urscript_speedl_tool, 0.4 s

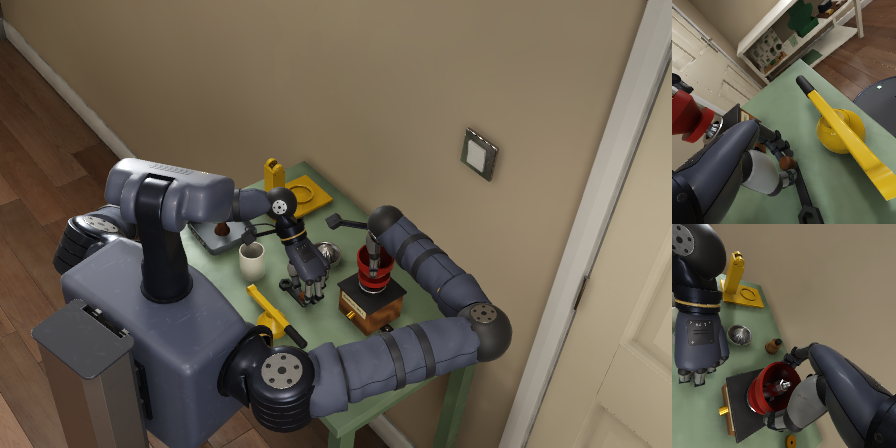R 151 1268 1257, 0 100 1, 13 -1 99, 72, tips 16 4 124, 24 91 126, 7 91 126, -10 43 56, -22 42 51. L 3 1418 1274, 0 100 0, -66 0 75, 16, tips 15 -30 125, 24 -60 126, 6 -61 125, -10 -40 66, -22 -39 60. Base. Camera 1449, 4 68 73, 100 -5 0

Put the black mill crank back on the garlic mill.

speedl(in_tool([0.000, -0.001, 0.065, 0.00, 0.00, 0.00]), a=5) # right
rq_move(102) # right
set_thumb([0.000, -0.051, 0.007]) # right
set_index([0.005, 0.027, -0.001]) # right
set_middle([-0.001, 0.027, 0.003]) # right
set_ring([0.000, 0.000, 0.000]) # right
set_little([0.000, 0.000, 0.000]) # right
speedl(in_tool([-0.001, -0.001, 0.000, 0.00, 0.00, 0.00]), a=5) # left
rq_move(255) # left
set_thumb([0.002, -0.046, -0.012]) # left
set_index([-0.003, 0.022, -0.005]) # left
set_middle([0.000, 0.010, -0.006]) # left
set_ring([0.000, 0.000, -0.007]) # left
set_little([0.002, 0.000, -0.008]) # left
set_base([0.000, 0.000, 0.000])
